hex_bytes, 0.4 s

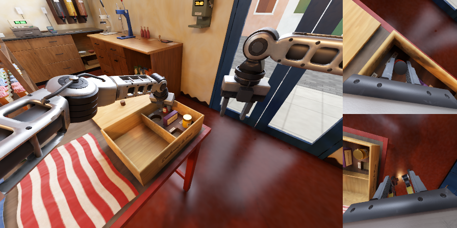R 204 272 324, 0 100 0, 96 0 -27, 52. L -31 419 549, 12 91 41, 96 1 -29, 29. Base. Head 3 40. Camera 1275, 0 64 76, 100 0 0

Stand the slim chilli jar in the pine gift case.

8008008008008008008667FE7FC802800800800996800800800800800
